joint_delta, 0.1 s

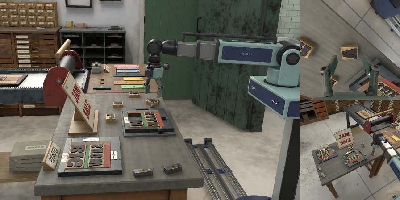R joints 15 91 63 72 0 -91 126, 626 -150 918, 0 0 -100, -64 77 0, 69. Torso joints 647. Camera 861 1327 1395, -14 -94 -32, -99 14 3

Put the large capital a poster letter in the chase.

R500487501500500513500500
